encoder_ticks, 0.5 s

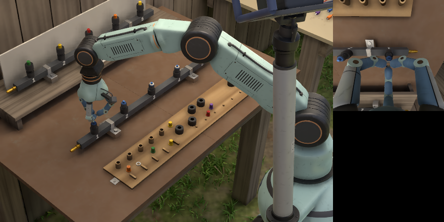R joints -26 44 60 -4 67 -33, 558 278 921, 0 1 -100, 50 87 0, 10, tips 0 -14 132, 11 6 132, -11 6 132. Torso joints 236. Base. Camera -495 1148 2109, 49 -57 -65, -75 -66 2
1753,2553,2735,2002,2807,1671,10,0,-14,132,11,6,132,-11,6,132,236,0,0,2048

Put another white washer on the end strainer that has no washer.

1755,2568,2713,2002,2810,1670,0,0,-8,128,3,1,127,-5,3,128,236,0,0,2048
